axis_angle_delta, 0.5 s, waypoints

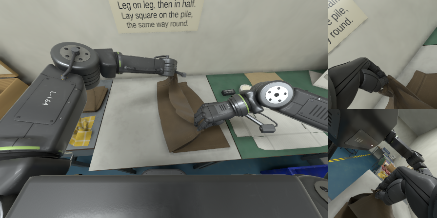R 278 -122 993, -6 36 -93, -13 92 36, 0, tips 13 30 104, 18 40 105, 2 40 106, -11 39 102, -23 40 92. L 663 -58 919, 31 -7 -95, -92 22 -32, 0, tips 17 -41 102, 18 -49 107, 5 -37 103, -10 -38 102, -23 -40 92. Base. Head 0 56. Camera 125 -2 1336, 56 0 -83, 0 -100 0

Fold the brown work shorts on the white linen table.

right position: -0.2 -6.1 -4.8; rotation: 0.94 0.06 -0.32 3.0; thumb: 0.6 4.1 -2.6; index: -0.5 -2.4 -1.5; middle: 0.3 -1.3 -0.9; ring: 0.0 0.0 0.1; little: 0.0 0.0 0.0
left position: 0.2 -3.9 -2.7; rotation: -0.22 -0.89 -0.41 3.6; gripper: 0.0; thumb: 0.2 -3.2 -2.4; index: -0.2 2.9 -1.6; middle: -0.1 0.7 -0.4; ring: 0.0 0.0 0.0; little: 0.0 0.0 0.0
base: 0.0 0.0 0.0
head: -0.2 0.0
